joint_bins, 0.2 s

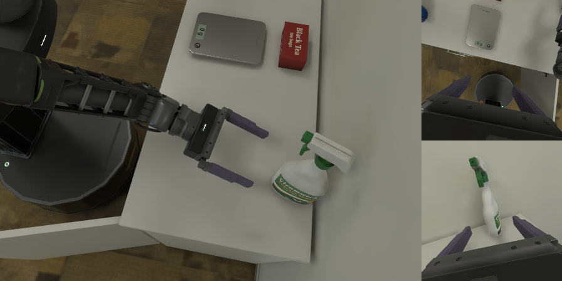R joints 3 54 9 98 23 -53 -38, 765 -167 847, 94 -16 -30, -16 -99 1, 110. L joints -25 7 -5 102 -19 79 25, 438 146 1033, 0 0 -100, 0 -100 0, 110. Torso joints 485. Camera 694 -406 1438, -4 40 -91, 98 18 3

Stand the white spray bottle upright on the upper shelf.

129 133 127 117 123 130 130 255 128 128 128 128 128 128 128 255 128
